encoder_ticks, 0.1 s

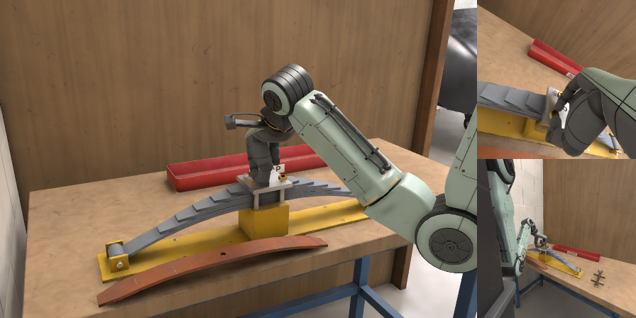R joints -3 3 127 -29 -101 37, 527 -58 145, 2 -1 -100, 69 -73 2, 4, tips 22 39 129, 24 70 131, 8 54 76, -14 52 68. Torso joints 734. Base. Camera 85 653 516, 53 -77 -35, -82 -57 0
2009,2077,3491,1721,902,2474,4,22,39,129,24,70,131,8,54,76,-14,52,68,734,0,0,2048

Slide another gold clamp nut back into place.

2011,2077,3489,1722,904,2474,7,22,37,129,24,72,131,8,54,76,-14,52,68,734,0,0,2048
